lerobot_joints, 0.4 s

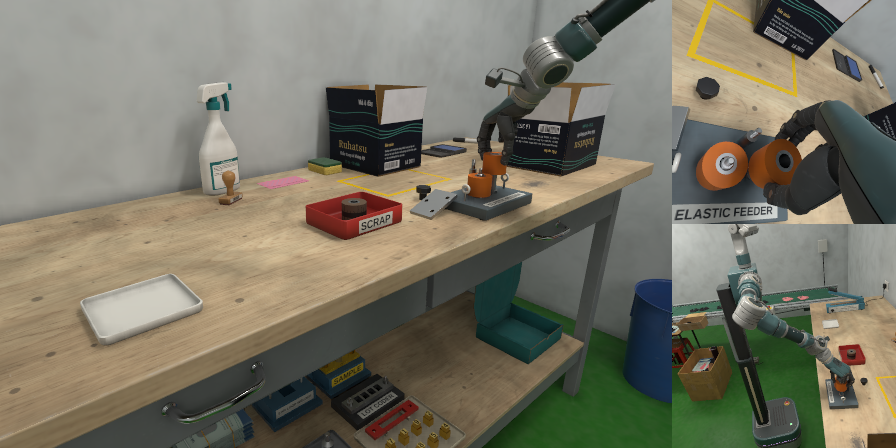R joints 39 94 -81 102 32 -31 86, 393 -535 111, 0 1 -100, 83 -56 -1, 44, tips 13 16 124, 24 74 126, 6 75 126, -10 43 56, -22 41 51. Torso joints 915. Base. Camera 47 443 317, 60 -72 -35, -77 -63 -2
{"j1.pos": 39.3, "j2.pos": 94.5, "j3.pos": -81.0, "j4.pos": 101.6, "j5.pos": 31.6, "j6.pos": -31.1, "j7.pos": 85.8, "grip.pos": 46, "thumb_x.pos": 13.4, "thumb_y.pos": 16.1, "thumb_z.pos": 124.1, "index_x.pos": 23.7, "index_y.pos": 74.5, "index_z.pos": 125.6, "middle_x.pos": 6.0, "middle_y.pos": 75.2, "middle_z.pos": 125.7, "ring_x.pos": -10.3, "ring_y.pos": 42.7, "ring_z.pos": 56.0, "little_x.pos": -22.0, "little_y.pos": 41.5, "little_z.pos": 50.8, "t1.pos": 914.7, "forward.pos": 0.0, "left.pos": 0.0, "turn_left.pos": 0.0}

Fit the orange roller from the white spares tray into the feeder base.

{"j1.pos": 37.7, "j2.pos": 91.0, "j3.pos": -82.8, "j4.pos": 98.1, "j5.pos": 25.7, "j6.pos": -29.5, "j7.pos": 91.5, "grip.pos": 30, "thumb_x.pos": 14.8, "thumb_y.pos": 33.8, "thumb_z.pos": 121.2, "index_x.pos": 22.6, "index_y.pos": 65.0, "index_z.pos": 123.2, "middle_x.pos": 6.0, "middle_y.pos": 67.0, "middle_z.pos": 123.1, "ring_x.pos": -10.6, "ring_y.pos": 42.2, "ring_z.pos": 55.8, "little_x.pos": -21.5, "little_y.pos": 41.5, "little_z.pos": 50.7, "t1.pos": 914.8, "forward.pos": 0.0, "left.pos": 0.0, "turn_left.pos": 0.0}
